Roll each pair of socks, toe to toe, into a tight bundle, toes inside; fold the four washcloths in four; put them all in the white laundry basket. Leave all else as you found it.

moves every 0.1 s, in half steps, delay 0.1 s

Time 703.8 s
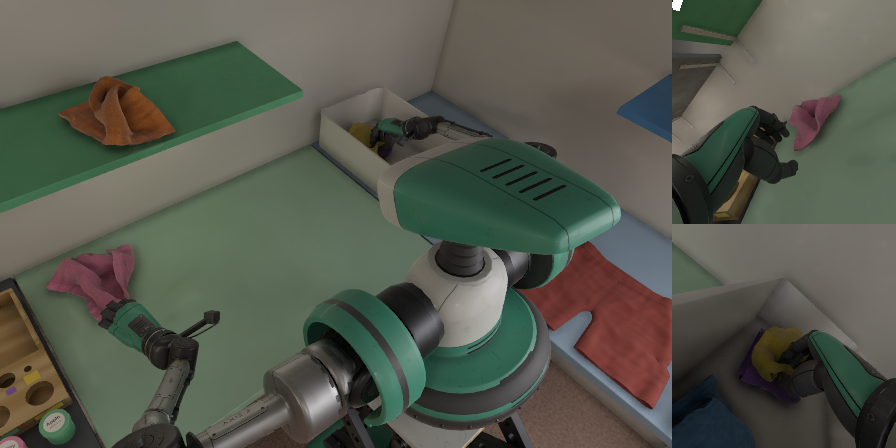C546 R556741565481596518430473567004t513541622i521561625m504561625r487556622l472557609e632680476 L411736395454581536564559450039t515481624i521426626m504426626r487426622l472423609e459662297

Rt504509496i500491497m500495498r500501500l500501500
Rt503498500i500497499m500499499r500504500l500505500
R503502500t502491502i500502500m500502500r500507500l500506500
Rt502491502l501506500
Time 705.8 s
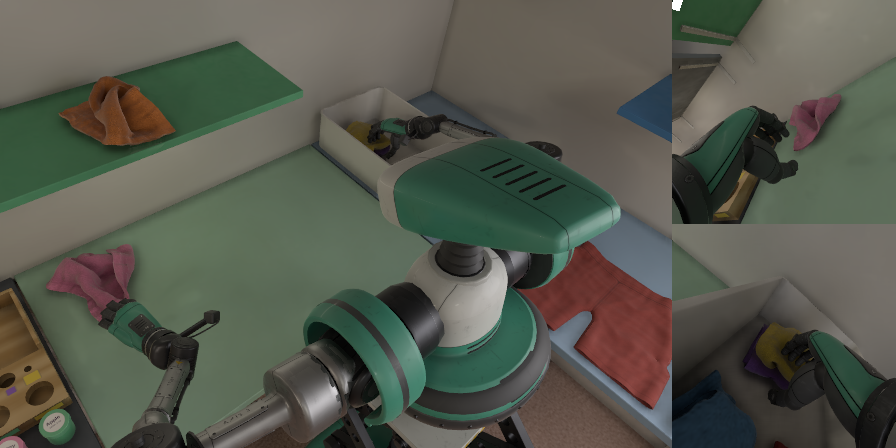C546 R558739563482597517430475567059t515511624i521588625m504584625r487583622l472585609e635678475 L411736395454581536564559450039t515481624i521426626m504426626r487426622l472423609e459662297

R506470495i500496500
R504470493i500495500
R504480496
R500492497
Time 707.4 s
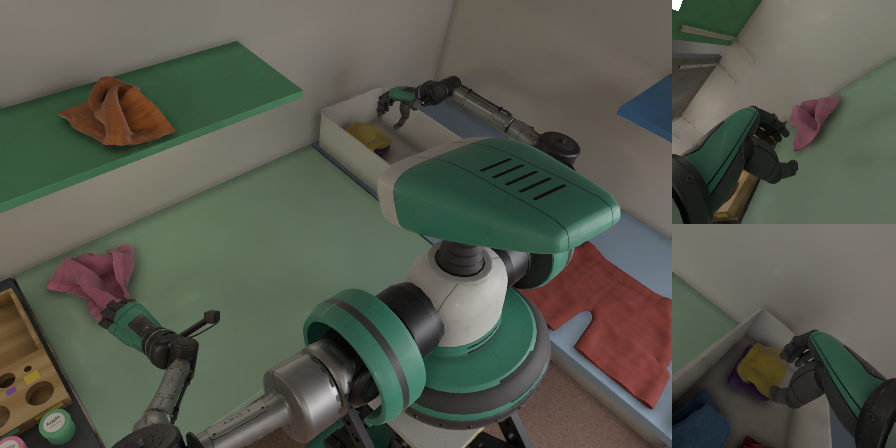C546 R560710561484598515430478568048t515516624i521578625m504580625r487580622l472582610e640671474 L411736395454581536564559450039t515481624i521426626m504426626r487426622l472423609e459662297

hold
R500500500
hold
R496500498
R478498494499502499500e488490508
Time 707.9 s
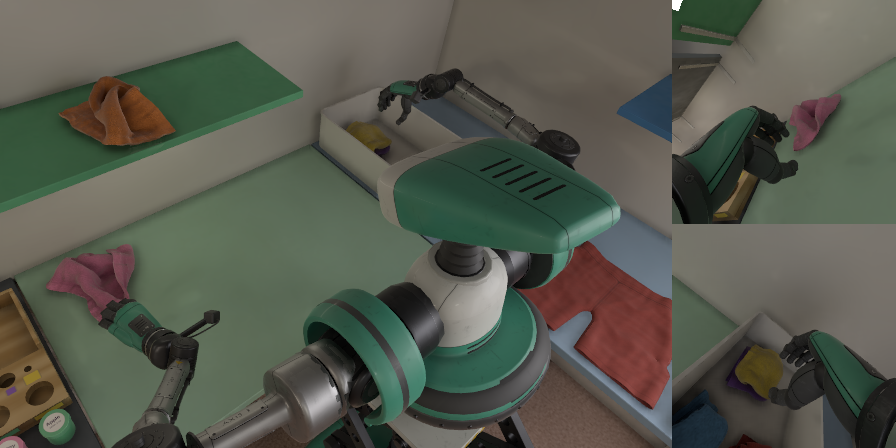C546 R560707561485598514429479568050t515514624i521579625m504579625r487580622l472582610e639670474 L411736395454581536564559450039t515481624i521426626m504426626r487426622l472423609e459662297

R457498489497504497500e478492512
R444496487497506497500
R444500484496506496500
R444498484496506496500
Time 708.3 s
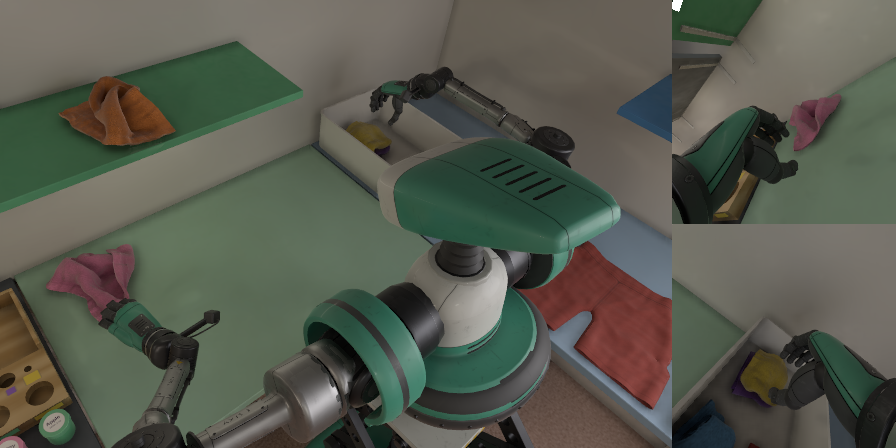C546 R553706559487598513431482570050t515514624i521579625m504579625r487580622l472582610e635669476 L411736395454581536564559450039t515481624i521426626m504426626r487426622l472423609e459662297

R444498484496506496500
R444498484496506496500
R444498484496504496500
R445498485496504496500
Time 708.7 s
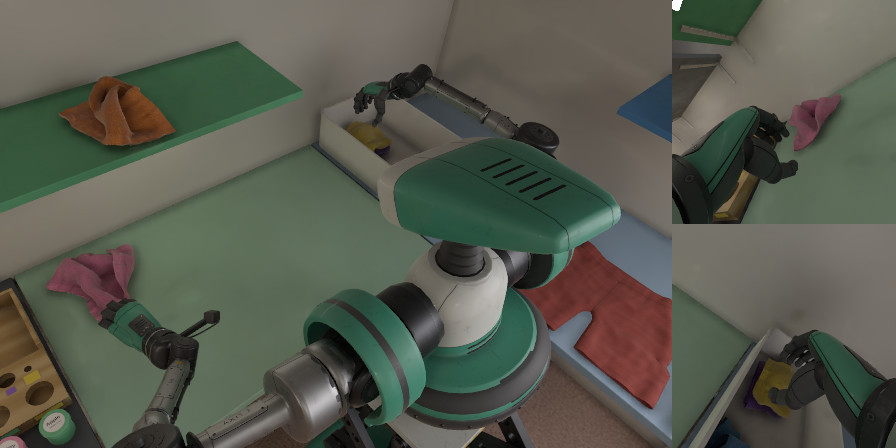C546 R541706555491599510434486574050t515514624i521579625m504579625r487580622l472582610e627669479 L412736395454581536564559450039t515481624i521426626m504426626r487426622l472423609e459662297

R450498487497506497500
R468498492499504499500
hold
hold
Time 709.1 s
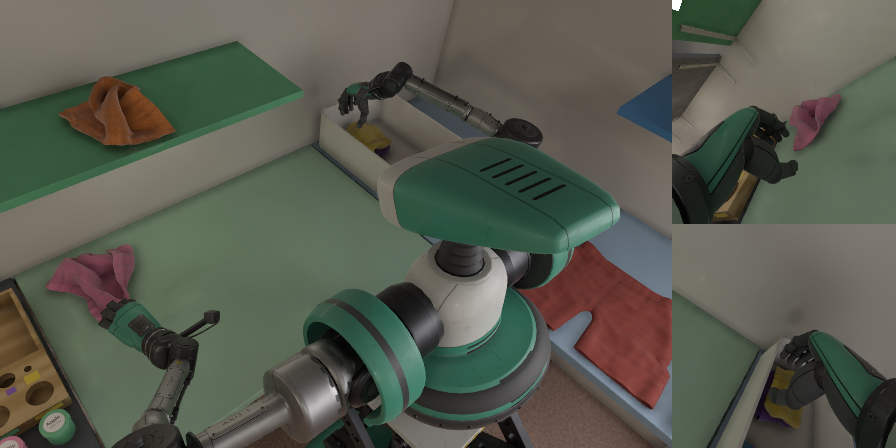C546 R531706552493599508436489576050t515514624i521579625m504579625r487580622l472582610e619669482 L411736395454581536564559450039t515481624i521426626m504426626r487426622l472423609e459662297

R501500499
R503500500t500502500i500498500m500498500r500498500l500499500
R521504508501498501500t500505500l500498500
R543508517504496504500t500502500m500498500r500498500l500499500
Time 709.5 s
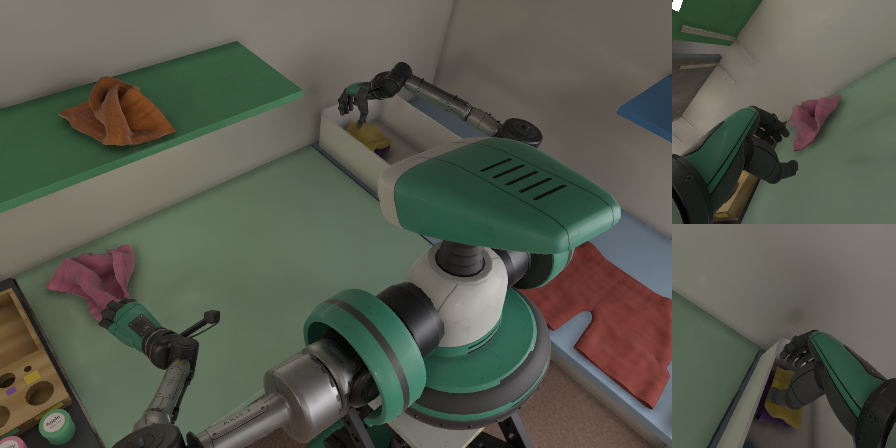C546 R531706552493599508436489576049t515515624i521579625m504579625r487579622l472582610e619669482 L412736395454581536564559450039t515481624i521426626m504426626r487426622l472423609e459662297

R556510522505496506500t500504500i500498500r500498500l500497500
R556508522505496506500t501511498i500494499m500496499r500497500l500496500
R553510522505496506500t500502500i500497500m500497500
R552510520505496506500t500507499i500497500m500497499r500496500l500496500
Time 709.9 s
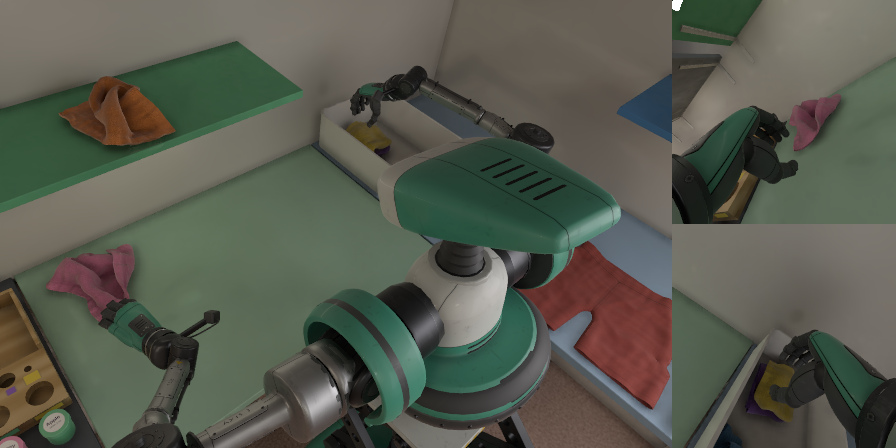C546 R541708557490599511434485574040t515521624i521575625m504576625r487577622l472578610e627671479 L412736395454581536564559450039t515481624i521426626m504426626r487426622l472423609e459662297

R549514520504496504500t499497501i500501501m500499500l500499500
R543520517504498504500t500501500i500500501l500498500e526496490
R534530512505498506500t500507499i500496500m500497500e524500488
R527538508510498507500t500499500i500499500m500501500r500499500
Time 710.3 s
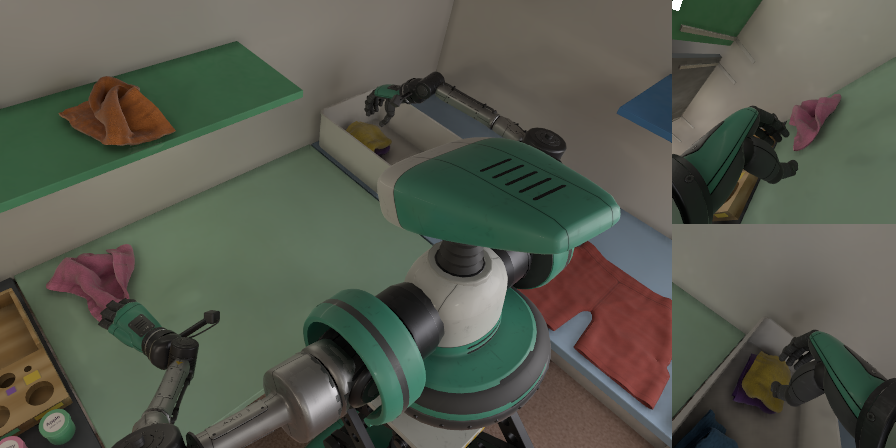C546 R551711561486598515433480571036t515523624i521574625m504574625r487573622l472575610e633671477 L411736395454581536564559450039t515481624i521426626m504426626r487426622l472423609e459662297

R518548505510500507500t500504499i500497499m500499500
R514554503508500509500t500496501i500499500m500499501r500499500l500499500
R510554502508498509500i500499500
R510554502508500509500r500499500l500499500
